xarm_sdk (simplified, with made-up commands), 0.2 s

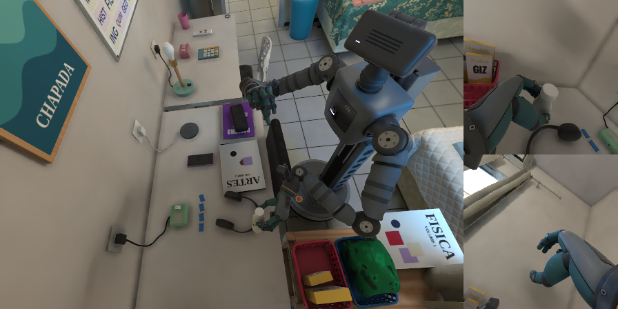R 401 6 1199, 8 97 -21, -4 21 98, 49, tips 15 15 124, 23 79 125, 6 78 125, -10 40 66, -21 39 60. L 522 232 925, 86 -3 -51, -16 -96 -21, 34, tips 15 -22 124, 24 -70 125, 6 -73 125, -10 -41 57, -21 -41 52. Camera 578 407 1739, -4 -50 -87, -95 29 -12
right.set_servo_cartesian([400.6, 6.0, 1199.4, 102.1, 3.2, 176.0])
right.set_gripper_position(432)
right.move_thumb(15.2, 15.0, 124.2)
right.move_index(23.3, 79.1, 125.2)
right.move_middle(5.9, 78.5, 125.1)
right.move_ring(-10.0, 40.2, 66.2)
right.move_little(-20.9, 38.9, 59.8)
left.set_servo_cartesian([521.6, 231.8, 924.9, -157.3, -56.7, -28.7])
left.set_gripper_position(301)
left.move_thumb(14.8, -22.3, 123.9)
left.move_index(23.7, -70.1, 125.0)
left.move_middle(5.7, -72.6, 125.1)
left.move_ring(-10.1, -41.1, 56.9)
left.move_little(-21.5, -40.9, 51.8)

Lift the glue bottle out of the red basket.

right.set_servo_cartesian([411.3, -3.0, 1172.0, 109.6, 6.1, 174.1])
right.set_gripper_position(435)
right.move_thumb(15.3, 14.7, 124.2)
right.move_index(23.3, 79.3, 125.2)
right.move_middle(5.9, 78.6, 125.1)
right.move_ring(-10.1, 40.2, 66.8)
right.move_little(-20.5, 38.9, 59.8)
left.set_servo_cartesian([509.2, 182.0, 931.8, -145.3, -54.5, -43.6])
left.set_gripper_position(172)
left.move_thumb(18.1, -55.7, 112.0)
left.move_index(21.6, -53.3, 120.1)
left.move_middle(5.5, -54.6, 119.0)
left.move_ring(-10.4, -41.2, 56.2)
left.move_little(-20.9, -40.4, 52.0)
